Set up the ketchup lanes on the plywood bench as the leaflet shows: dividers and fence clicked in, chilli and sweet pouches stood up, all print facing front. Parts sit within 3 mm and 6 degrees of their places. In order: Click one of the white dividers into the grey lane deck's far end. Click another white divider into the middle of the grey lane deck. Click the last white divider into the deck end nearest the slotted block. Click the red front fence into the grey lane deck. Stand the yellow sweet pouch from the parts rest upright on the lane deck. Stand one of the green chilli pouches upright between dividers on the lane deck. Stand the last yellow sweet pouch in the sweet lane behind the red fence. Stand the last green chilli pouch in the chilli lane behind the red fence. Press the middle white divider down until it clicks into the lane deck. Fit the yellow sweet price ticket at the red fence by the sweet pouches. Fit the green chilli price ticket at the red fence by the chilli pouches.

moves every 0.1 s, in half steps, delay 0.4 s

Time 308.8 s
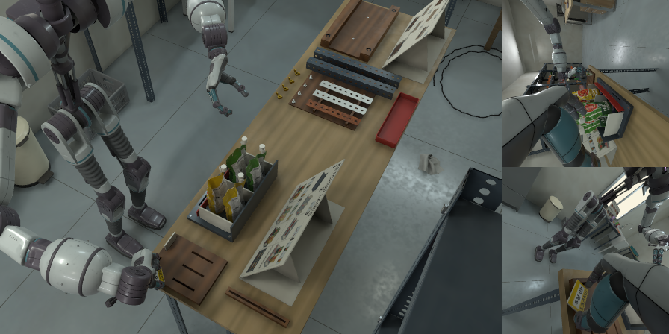C554 R424871415532594512469499595034t521522653i521600655m509554592e316802421 L485824560568557454556499583090t521497653i530387654m506387654e431793712

Ri500495500
hold
hold
hold
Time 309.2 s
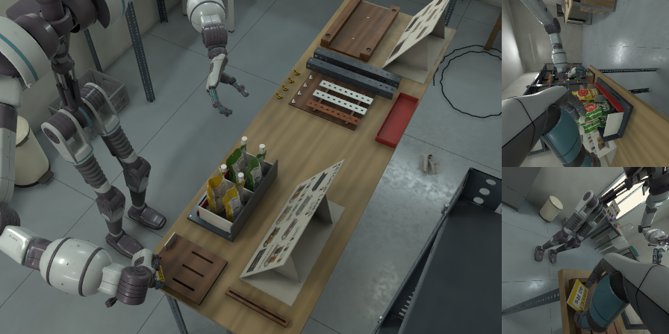C554 R424871415532594512469499595033t521524653i521600655m509554587e316802421 L485824560568557454556499583090t521497653i530387654m506387654e431793712

Rt500501500
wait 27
R502502499500500500500
R502500496503500501500
Ri501495500
hold
R500502500t501502500i501496500
hold
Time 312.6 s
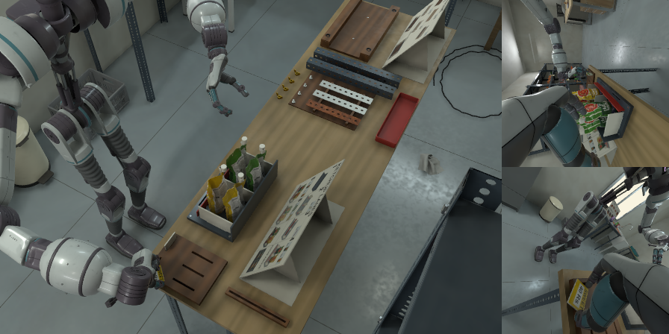C554 R424871415532594512469498595032t521524653i521599655m509554586e317802421 L485824560568557454556499583090t521497653i530387654m506387654e431793712

Rt500503500
Ri500496500
Rt500503500
hold
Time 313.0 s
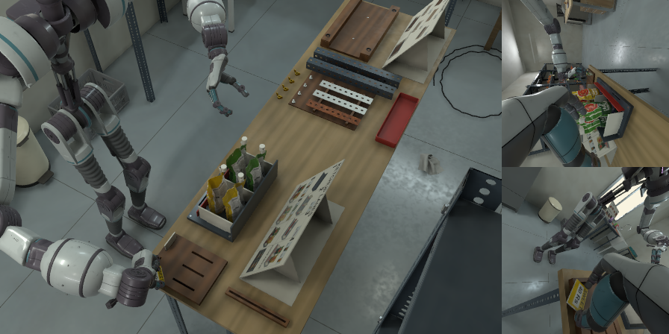C554 R424871415532594513469497595030t521525653i521596655m509554586e317803421 L485824560568557454556499583090t521497653i530387654m506387654e431793712

hold
R500502500501498502500i500496499
R500502500503498501500t500503499i500495499
hold
R500502500t500503500i500498500
Ri500498500
hold
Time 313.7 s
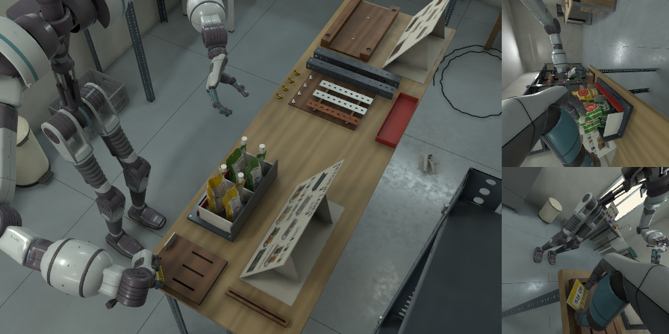C554 R424871415531594514468497595027t521527653i522593655m509554586e318803421 L485824560568557454556499583090t521497653i530387654m506387654e431793712

Rt500503500i500497500
hold
R501502502
R509502508501506502500
R521504516501512502500
R527504519500518500500
R527504519502518499500t499504499i500496499
R528506516502518499500
